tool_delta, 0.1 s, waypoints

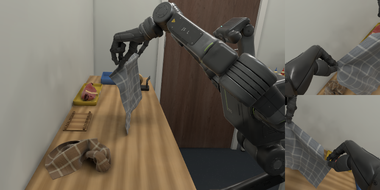R -18 144 997, -21 98 -4, -98 -21 -1, 0, tips 14 38 125, 26 49 125, 6 51 127, -10 43 56, -22 42 51. L -71 145 797, -29 95 14, 90 32 -30, 0, tips 14 -37 126, 24 -47 125, 5 -51 127, -10 -42 56, -22 -42 51. Base. Camera 1231, 2 32 95, 100 -6 0

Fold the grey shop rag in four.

R498456476503492521500t503520493i495490496m499489494r500500500l500500500 L525457502504507528500t503477491i497508497m500511494r500500500l501500500 B500499500
